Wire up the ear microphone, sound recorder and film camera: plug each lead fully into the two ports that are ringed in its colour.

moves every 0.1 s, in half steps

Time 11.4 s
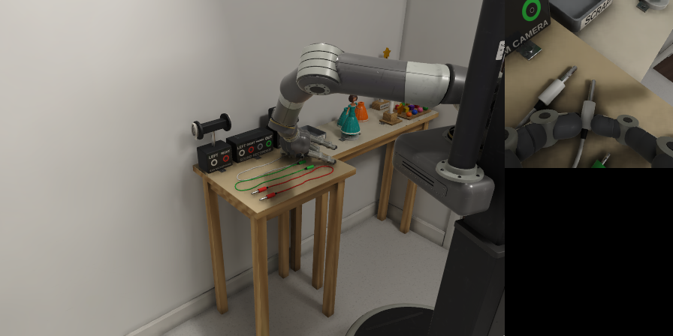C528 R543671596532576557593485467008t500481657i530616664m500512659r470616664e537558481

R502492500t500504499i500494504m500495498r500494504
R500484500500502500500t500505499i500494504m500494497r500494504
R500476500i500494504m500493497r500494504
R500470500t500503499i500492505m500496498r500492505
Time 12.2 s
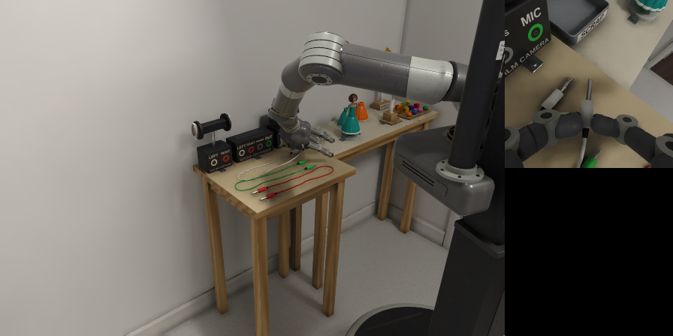C528 R543662596533576556593485466007t500482658i530603673m500512660r470602673e538551480

hold
Rt500504498i500496502r500497501
R498498498500498500500t500505498i500499500m500493497r500499500
R489484491500494498500t500508496i500502499m500488493r500501499
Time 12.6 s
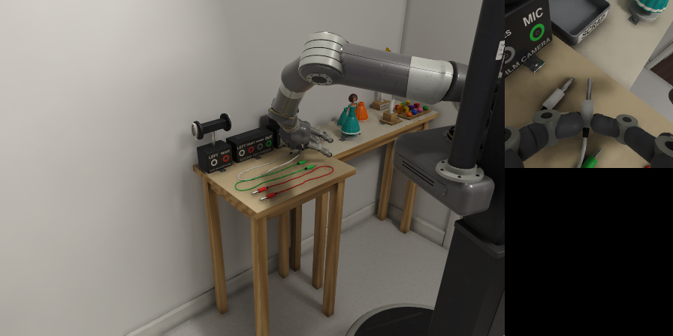C528 R542662596533576557593484468006t500482658i530598674m500512660r470599674e538551480

R476470482498488496500t500510494i500501499m500484490r500501500
R462468473497482494500t500511494i500499501m500483490r500499501
R453478466497478490500i500496502r500496502
R442484461497472488500
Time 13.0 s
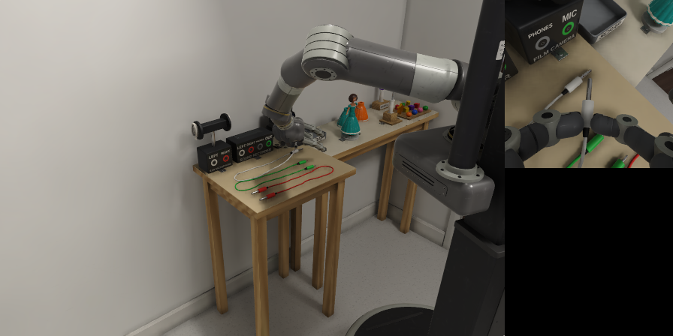C528 R533656589528575560596478482006t500483658i530598675m500512661r470598675e539546473

R434486458499470488500t500512493m500480488
R432490456499470488500t500513493i500500499m500479487r500500501e502492460
R432494456499468488500t500514492i500502499m500479486r500502499
R432496458499468486500i500504498m500478485r500504498
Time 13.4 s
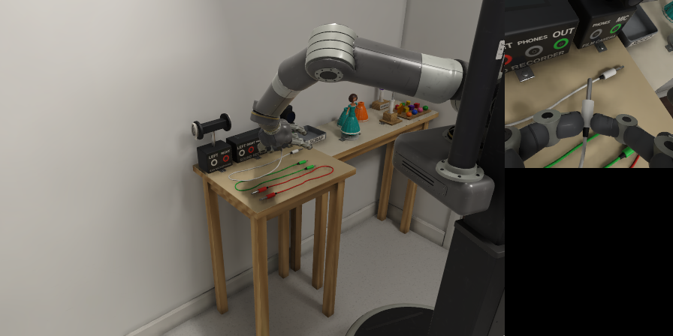C528 R518654579520573565595469506006t500483658i530598675m500512661r470598675e540545464

R432498456501470486500t500515491i500505498m500477485r500504497
R428500456501470486500i500505498m500477484r500505497
R428502458501470486500t500516490i500504498m500476483r500504498
R428502460503470486500m500475483
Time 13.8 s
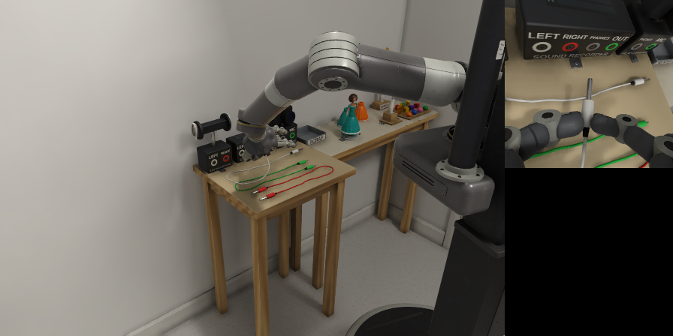C528 R502654570513571570587458527006t500483658i530603672m500512661r470603672e540547457

R426504460503468486500
R420508459503468486500t500517489m500474481
R420510463503470486500
R423512469505474488500i500499500m500473480r500499501
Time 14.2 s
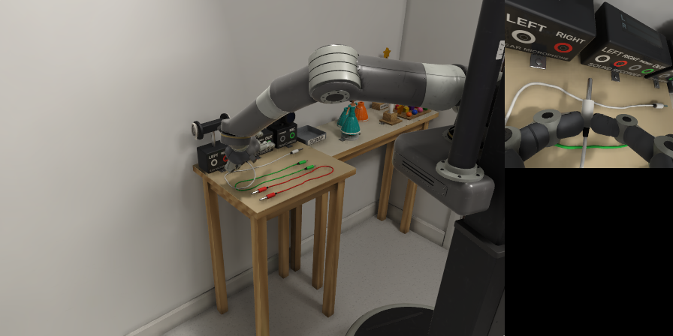C528 R484655561504568573573448545006t500483659i530603672m500512661r470604672e540553452

R425516474505478488500
R430518484503482490500t500518488i500498501m500472479r500498501
R439520495501486494500
R454522506502492498500t500519487i500498502m500471478r500497501
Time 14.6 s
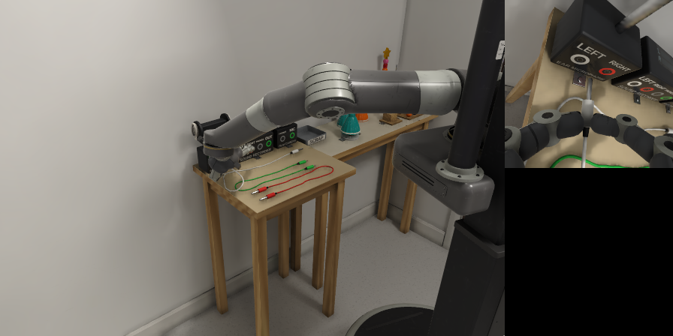C528 R470660558500566575563441551006t500483659i530602673m500512661r470602673e537562454

R469520511500496500500t500518488i500496502m500472479r500496502
R485512509i500494503m500472480r500495503
Rt500515491i500493503m500477484r500492504
Rt500512493i500493503m500481488
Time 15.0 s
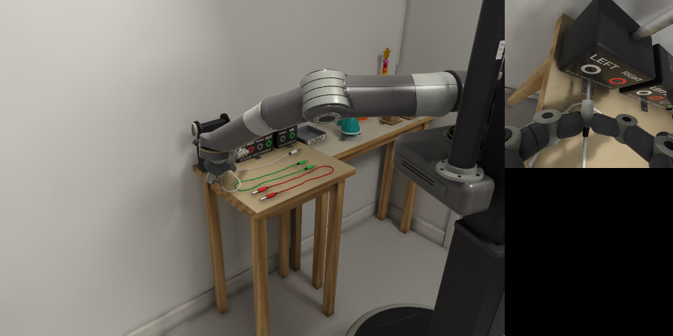C528 R467662559499566575562441552006t500483659i530595676m500512661r470595676e536566457

Ri500496501r500497501
Ri500499500
hold
R498498502
R495498507
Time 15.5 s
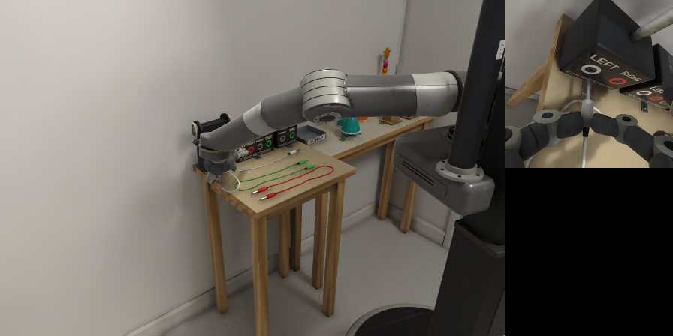C528 R466662559499566575562442552006t500483659i530593677m500512661r470593677e536566457

R493500511500502500500
R493500513
R493500511
R493500511
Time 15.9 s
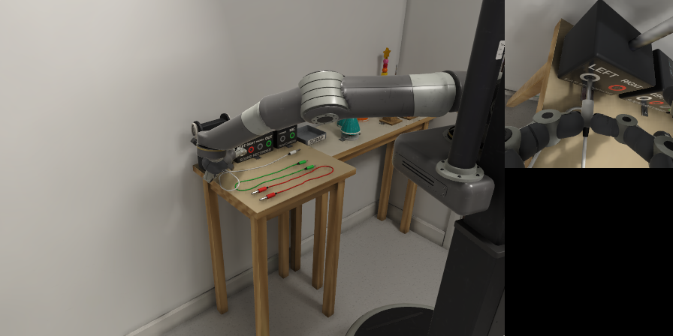C528 R465662562499566575563442552006t500483659i530593677m500512661r470593677e536568461

R495500508
R495498507
R497498506
R497500506
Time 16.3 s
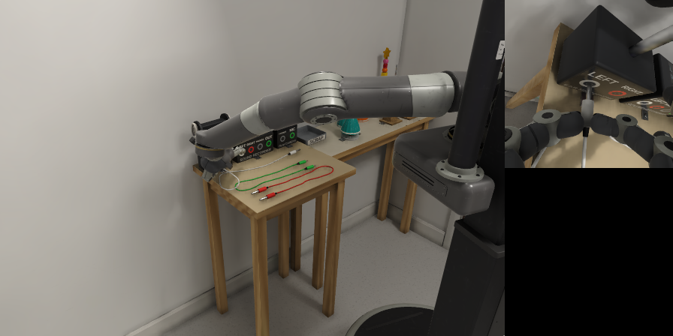C528 R463662563499566575563442552006t500483659i530593677m500512661r470593677e536569463

R497500506
R497498506
R497498506t500514491i500502500m500478485r500501499
R495500508t500516490m500475482
